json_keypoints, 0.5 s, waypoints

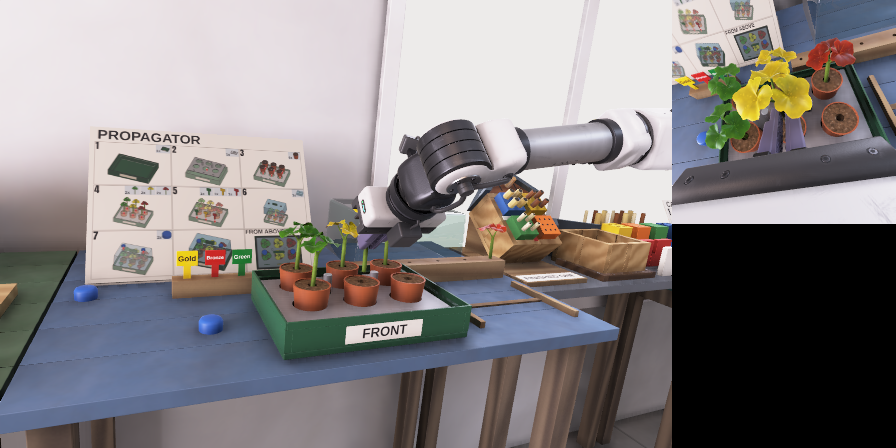R 715 270 138, 76 18 -63, 22 -98 -1, 6. Base. Camera 82 436 301, 96 -17 -21, -16 -98 8
{"arm": {"points": [623.9, 248.6, 213.4, 712.1, 282.8, 138.5, 717.8, 257.6, 138.2]}, "base": [0.0, 0.0, 0.000]}

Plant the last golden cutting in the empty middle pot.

{"arm": {"points": [624.2, 250.2, 191.3, 712.4, 284.7, 116.4, 718.2, 259.0, 116.1]}}
